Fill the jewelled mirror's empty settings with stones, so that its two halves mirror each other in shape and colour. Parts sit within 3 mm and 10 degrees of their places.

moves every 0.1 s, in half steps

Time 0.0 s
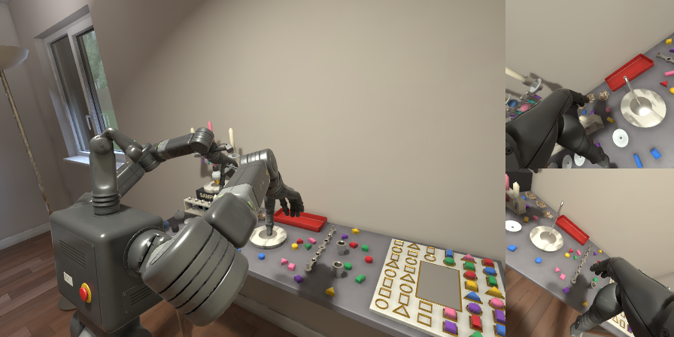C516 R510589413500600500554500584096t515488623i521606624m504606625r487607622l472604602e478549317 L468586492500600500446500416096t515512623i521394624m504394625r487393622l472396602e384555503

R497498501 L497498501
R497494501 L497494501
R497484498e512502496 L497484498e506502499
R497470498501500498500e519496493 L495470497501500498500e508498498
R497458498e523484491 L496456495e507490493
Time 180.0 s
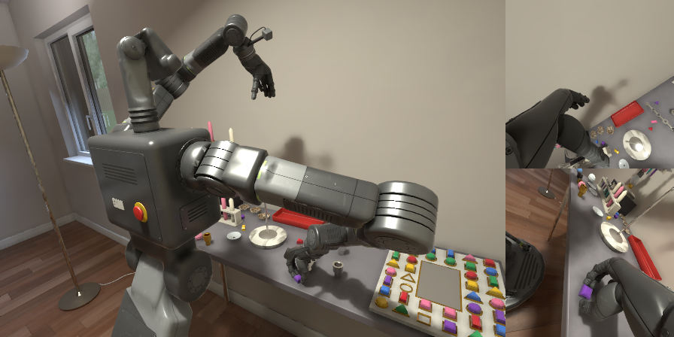C516 R523647425500600500455500589025t515527624i524566625m507567625r490540566l479539560e554553345 L507504485500600500443500418096t515512623i521394624m504394625r487393622l472396602e426486495

Rt500504500i500495500m500496500
Rt500504500i500495500m500496500
Rt500499500i500499500m500496500
Rt500503499i500498499m499500500
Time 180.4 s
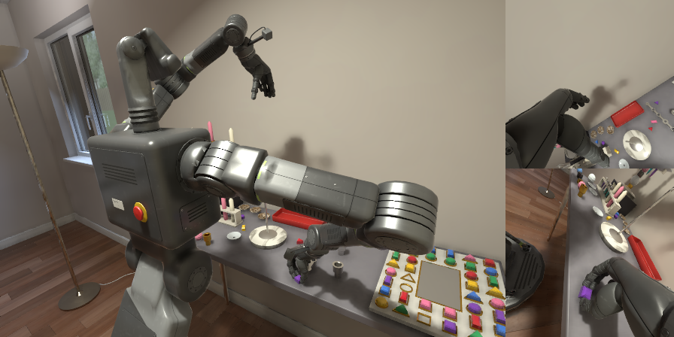C516 R523647425500600500455500589020t515528625i524562626m507564625r490540566l479539560e554553345 L507504485500600500443500418096t515512623i521394624m504394625r487393622l472396602e426486495

Rt501509498i499496499m499498499r500500498l500501499
R499496502t502515496i499493498m499496498r500500497l501500497
R501476498t502515496i499492498m500494498l501500497
R506454495500498500500i499491497m500493497r500500497l501500497
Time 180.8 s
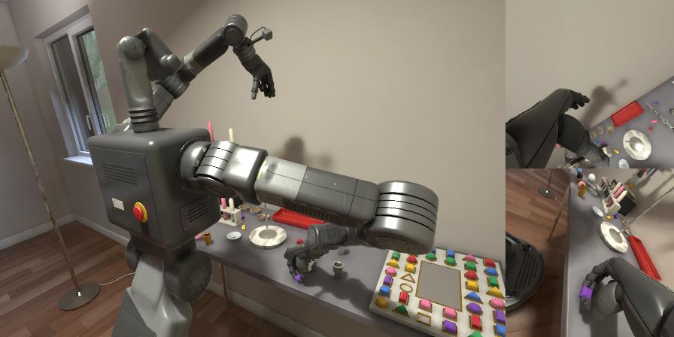C516 R524646425500600500455500589017t515530624i524562626m506564625r490540564l479539557e554553344 L507504485500600500443500418096t515512623i521394624m504394625r487393622l472396602e426486495

R530446480500494500500t501514496r500500497
R554454465498488499500r500500497l500500498
R578466449498484499500m500494498r500500497l500500498
R592478441500482500500
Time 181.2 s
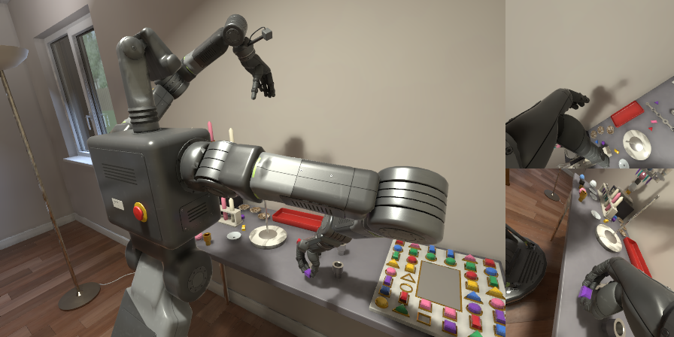C516 R533637419501600499449501586017t515530624i524561625m506563625r490540560l479539554e552544337 L507504484500600500443500418096t515512623i521394624m504394625r487393622l472396602e426486495

R603484437502482501500r500501497l500501498
R604486435502480501500
R601486436500480500500
R605488434500480500500r499501498l500501499
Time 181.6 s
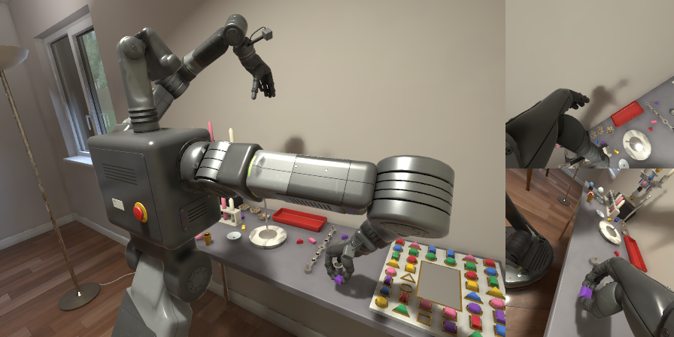C516 R553635406500600500439500579017t515530624i524561625m507563625r491541558l479540552e549539333 L507504484500600500443500418096t515512623i521394624m504394625r487393622l472396602e426486495

R604490435500480500500
R605492434500480500500
R601494436498480499500r500502499l500501499
R604496435498480499500
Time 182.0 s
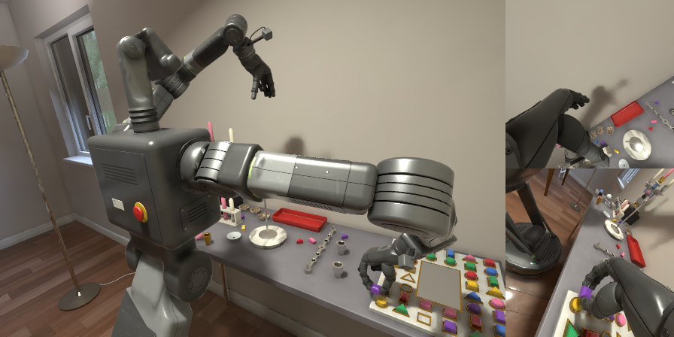C516 R574633393500600501429500570017t515530624i524561625m507563625r490542556l478541551e550540335 L507504484500600500443500418096t515512623i521394624m504394625r487393622l472396602e426486495

R601500436498480499500
R597506438498482499500
R574518451498486499500e524542555
R548528469498490499500
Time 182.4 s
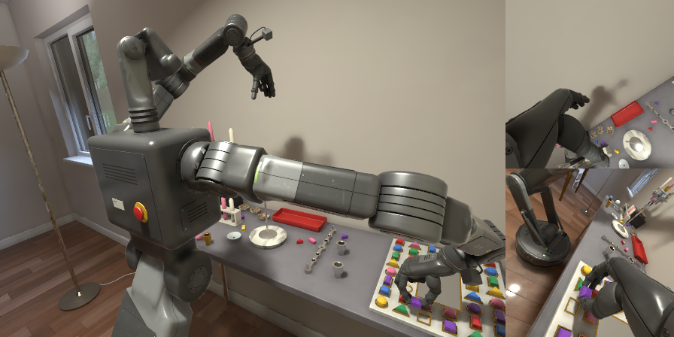C516 R591634382500600501422500562017t515530624i524561625m507563625r490543556l478542551e554548343 L507504484500600500443500418096t515512623i521394624m504394625r487393622l472396602e426486495

R522522487
R506510495498496499500
hold
hold
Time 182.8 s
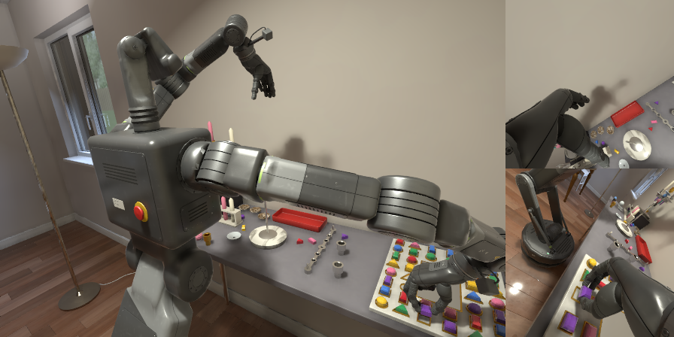C516 R596638380500600500419500559017t515530624i524561625m507563625r490543556l478542551e556551347 L507504485500600500443500418096t515512623i521394624m504394625r487393622l472396602e426486495

hold
R496510499498512499500
R494522501498520499500
R496526499498518499500
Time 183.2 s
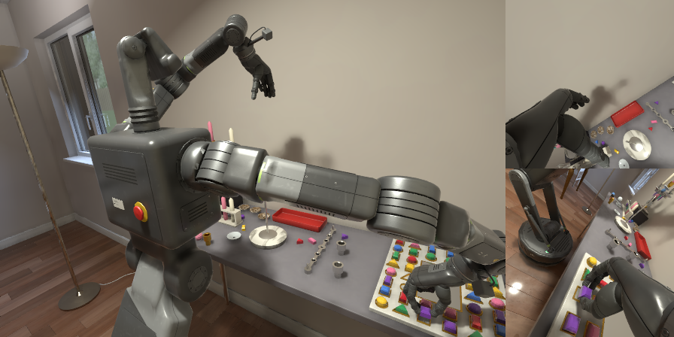C516 R595640379501600499423501564017t515530624i524561625m507563625r490543556l478542551e555551347 L507504485500600500443500418096t515512623i521394624m504394625r487393622l472396602e426486495

R496520502
R497510500t503515496
hold
hold
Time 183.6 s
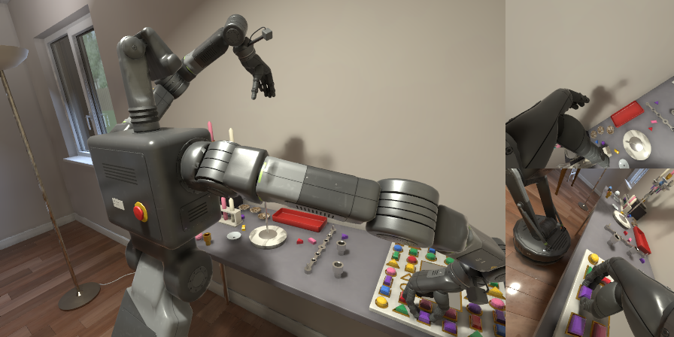C516 R595643380501600499425501566017t515530624i524561625m507563625r490543556l478542551e555552347 L507504485500600500443500418096t515512623i521394624m504394625r487393622l472396602e426486495

hold
R497498500t501507498i499496499m500497499
R497500500t499500500i500499500m500500501
Rt500499500i500501500m500501500
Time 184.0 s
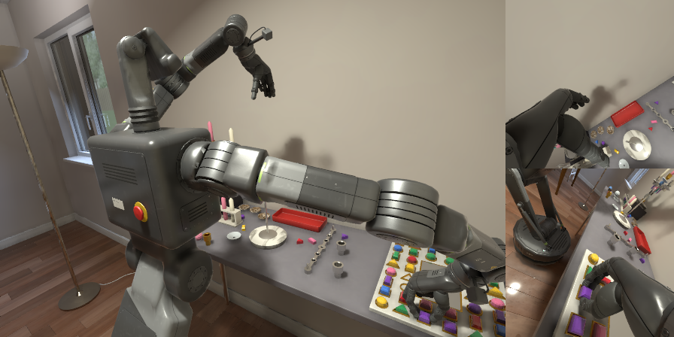C516 R595643380501600500425501566019t515528625i524562626m507563625r490543556l478542551e555552347 L507504485500600500443500418096t515512623i521394624m504394625r487393622l472396602e426486495

Rt500499500i500502500m500502500
Rt500499500i500503500m500503500
Rt500498500i500503500m500504501
Rt500497500i500503500m500505501
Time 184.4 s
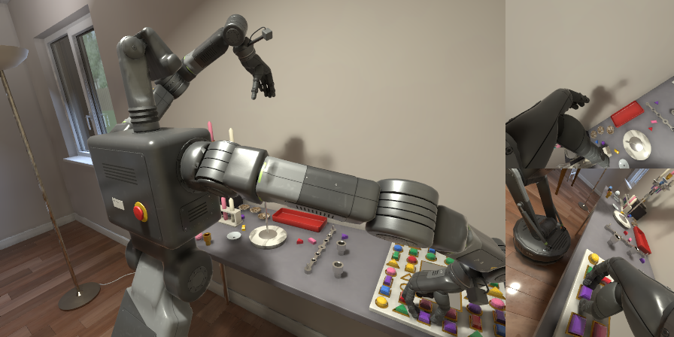C516 R595644379501600499425501566022t515527625i524565626m507564624r490543556l478542551e555553347 L507504484500600500443500418096t515512623i521394624m504394625r487393622l472396602e426486495

R497494500t500498500m500506501
R496474502502500501500m500506501
R491452508i500502500m500501500r500499502l500499501
R478446526502502501500m500498500r500498506l501498505
